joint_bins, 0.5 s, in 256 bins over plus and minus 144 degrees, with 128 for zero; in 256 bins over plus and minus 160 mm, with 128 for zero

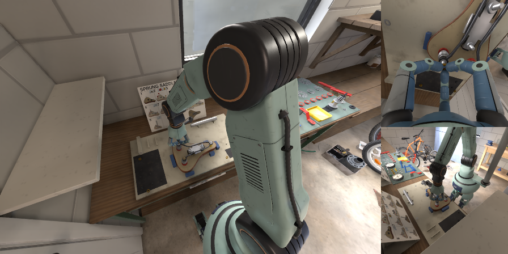R joints -14 20 115 -2 38 -156, 412 105 124, -1 0 -100, -99 15 1, 7, tips 0 -12 133, 10 6 133, -10 6 133. Torso joints 283. Base. Head -22 51. Camera 43 182 709, 59 -23 -77, -37 -93 0

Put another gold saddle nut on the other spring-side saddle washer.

128 129 128 128 127 128 0 128 128 128 128 128 128 128 128 128 128 128 128 128 128 128
